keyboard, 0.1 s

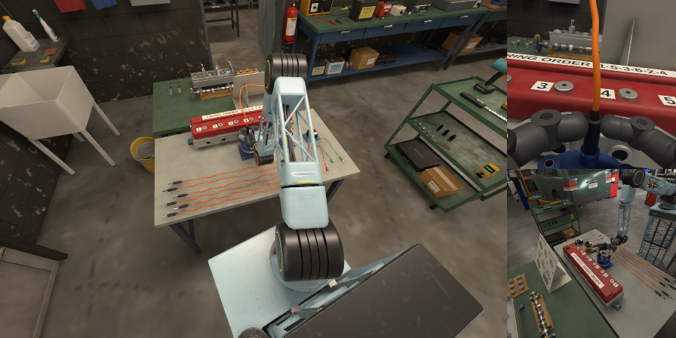R -39 815 901, -33 14 93, 94 -4 34, 10, tips 0 -15 157, 30 94 176, 0 18 159, -30 96 176. Base. Camera 973, 0 81 59, 100 0 0

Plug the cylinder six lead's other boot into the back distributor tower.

> d2 r3 s8
